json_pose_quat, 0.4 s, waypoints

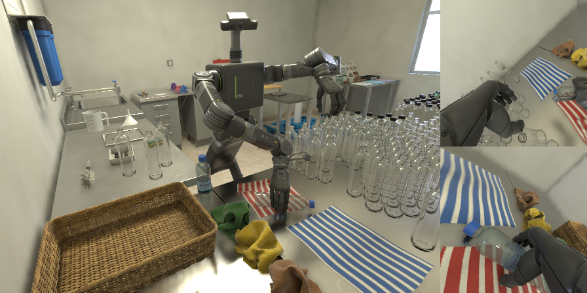R 509 -175 26, 3 -3 -100, 69 -73 4, 79, tips 15 0 125, 21 93 128, 4 94 125, -12 95 122, -27 96 106. L 503 54 363, 0 0 -100, -98 22 0, 45, tips 15 -17 124, 21 -77 125, 4 -77 125, -13 -77 121, -28 -79 110. Base. Camera 1023 -813 604, -77 52 -38, 57 82 -4
{"right": {"position": [0.509, -0.175, 0.026], "rotation": [0.016, 0.929, 0.369, 0.007], "gripper": 0.079, "thumb": [0.015, 0.000, 0.125], "index": [0.021, 0.093, 0.128], "middle": [0.004, 0.094, 0.125], "ring": [-0.012, 0.095, 0.122], "little": [-0.027, 0.096, 0.106]}, "left": {"position": [0.503, 0.054, 0.363], "rotation": [0.000, 0.626, -0.780, 0.001], "gripper": 0.045, "thumb": [0.015, -0.017, 0.124], "index": [0.021, -0.077, 0.125], "middle": [0.004, -0.077, 0.125], "ring": [-0.013, -0.077, 0.121], "little": [-0.028, -0.079, 0.110]}, "base": [0.000, 0.000, 0.000]}

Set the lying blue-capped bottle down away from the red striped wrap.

{"right": {"position": [0.508, -0.176, 0.025], "gripper": 0.050, "thumb": [0.015, 0.017, 0.124], "index": [0.021, 0.084, 0.125], "middle": [0.004, 0.078, 0.126], "ring": [-0.012, 0.077, 0.122], "little": [-0.028, 0.080, 0.109]}, "left": {"thumb": [0.015, -0.016, 0.124]}}
